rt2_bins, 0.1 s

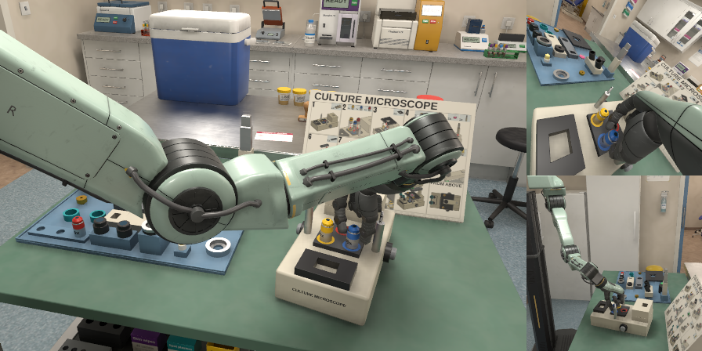R 420 -559 118, 2 0 -100, 96 27 2, 9, tips 7 37 149, 34 76 150, 8 53 84, -13 51 74. Camera -233 -367 561, 89 -2 -45, -1 -100 3

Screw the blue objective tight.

0 128 128 128 128 128 128 255 130 130 128 126 126 127 128 128 128 128 128 128
